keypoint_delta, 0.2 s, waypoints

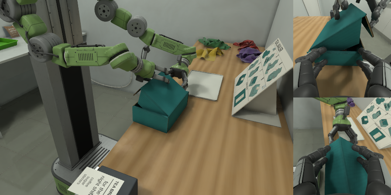R 59 371 806, 59 56 58, 78 -21 -59, 53, tips 18 -36 146, 18 32 147, -18 49 147, -18 -49 147. L 125 449 855, -43 42 -80, -88 1 48, 80, tips 19 48 146, 18 -48 147, -18 -48 147, -18 48 146. Base. Camera 1317, 1 51 86, 100 -2 0

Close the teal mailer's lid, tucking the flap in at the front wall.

R499505501513501490501495499t500505500i500497500m500500500r500500500 L498505499496500503505502499t498497501i500494500m500500500r500506500 B500500500
